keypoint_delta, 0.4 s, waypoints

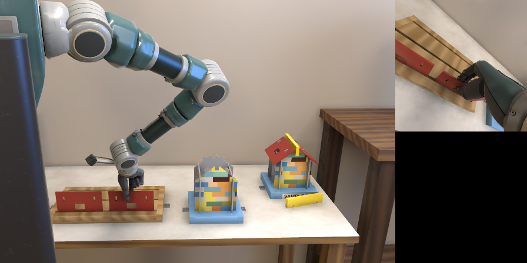R -228 590 1061, 0 100 0, -4 0 100, 0, tips 16 40 124, 23 53 125, 5 53 125, -9 40 61, -21 39 55. Base. Camera 673, 0 32 95, 100 -1 0

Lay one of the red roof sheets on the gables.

R499476499502500502502500502t504527487i497486494m500486492r500500501l501501500 B500499500
